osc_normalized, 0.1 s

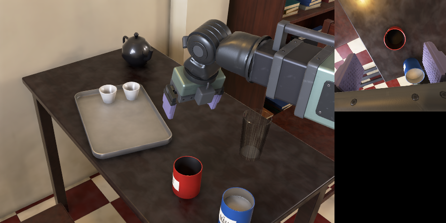R 546 93 1011, 30 -7 -95, -24 -97 0, 94. Camera 38 562 1482, 64 -51 -58, -61 -79 3

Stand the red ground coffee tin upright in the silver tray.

[-0.002, 0.000, -0.056, -0.004, -0.013, 0.000, -1.00]
